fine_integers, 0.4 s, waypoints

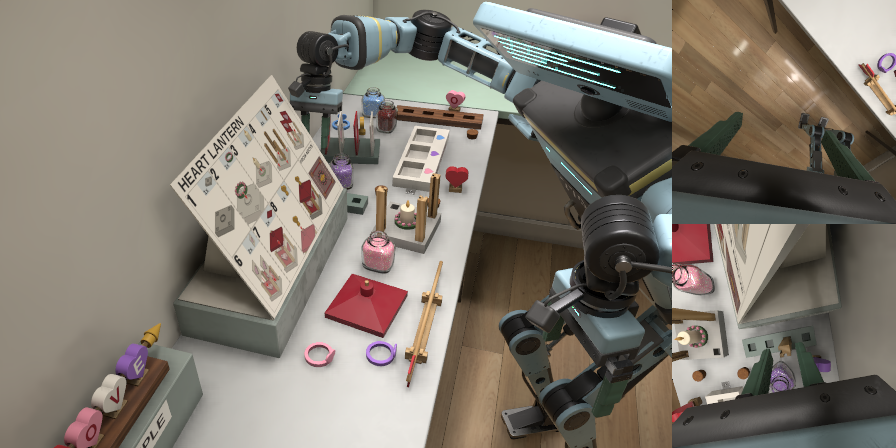R 597 -362 172, 12 24 -96, 88 -48 -1, 33. L 418 436 268, 0 0 -100, 0 -100 0, 110. Base. Camera 803 856 889, -16 -77 -61, -97 22 -3
59739,-36189,17162,-25649,-15118,-3431,3264,41834,43618,26817,-31414,-17,-6,11000,0,0,0

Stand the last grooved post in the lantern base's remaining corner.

59704,-36205,9099,-25889,-14880,-3608,3264,41842,43624,26806,-31414,-18,-4,11000,-3,-4,1
